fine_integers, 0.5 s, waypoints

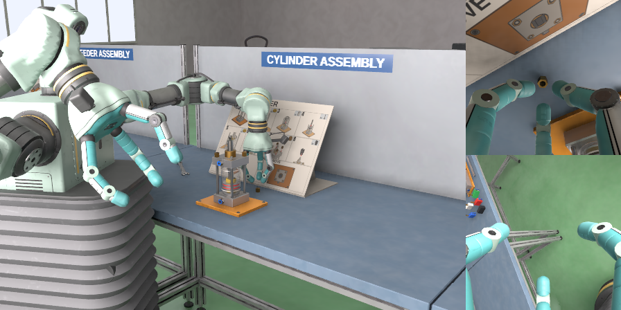R 445 -480 307, 66 -11 -75, -74 13 -66, 86, tips 0 -51 147, 45 25 147, -45 25 147. L 462 391 48, 0 0 -100, 86 -51 0, 24, tips 0 20 147, 17 -10 147, -17 -10 146. Base. Camera 695 -1114 504, -20 95 -24, 98 20 -2
44489,-48019,30743,-16567,19680,-7482,8623,0,-5078,14655,4470,2518,14700,-4457,2531,14685,46196,39106,4826,27316,15509,32,2353,0,2007,14683,1688,-983,14684,-1711,-974,14642,0,0,0

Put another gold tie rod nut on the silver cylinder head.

44482,-48025,30743,-16570,19675,-7497,8636,0,-5133,14665,4450,2502,14698,-4518,2534,14698,46079,39176,1376,28222,13870,-54,2328,0,2016,14682,1697,-1016,14699,-1741,-1001,14679,-13,6,0
